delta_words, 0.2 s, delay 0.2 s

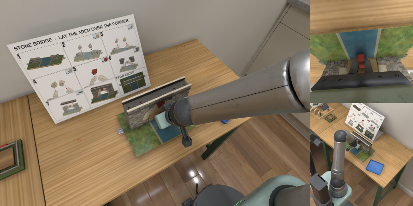R 51 562 314, -22 89 40, -88 0 -48, 15. Camera 598, 3 82 56, 100 -3 0

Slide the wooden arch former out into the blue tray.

R right 8 near 14 close 15
